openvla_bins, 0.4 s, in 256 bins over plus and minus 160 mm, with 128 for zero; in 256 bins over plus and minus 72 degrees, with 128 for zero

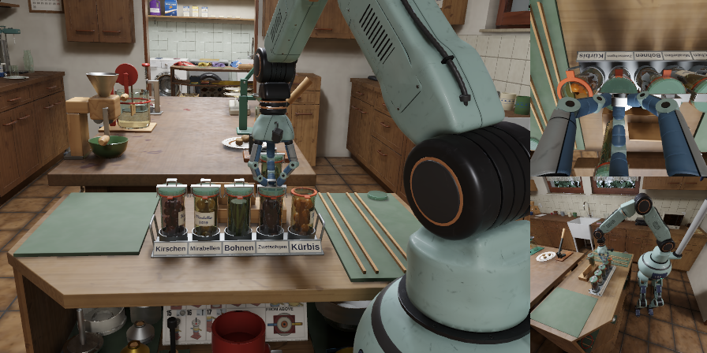R 16 8 1007, -1 97 23, -91 -11 41, 11, tips 0 -18 144, 15 11 144, -3 2 145. Base. Camera 465, 3 -95 -30

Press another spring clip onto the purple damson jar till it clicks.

128 123 126 127 129 128 0 128 128 128 128 128 128 128 128 128 128 128 128
